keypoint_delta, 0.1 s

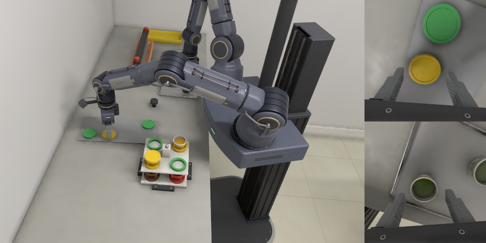R 94 887 1361, 0 100 0, -41 0 91, 62. L -227 920 1009, 0 100 0, -24 0 97, 66. Base. Camera 962, 5 65 76, 100 -8 0

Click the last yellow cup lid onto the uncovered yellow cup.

R500500500 L499519500500499499500499499 B500500500
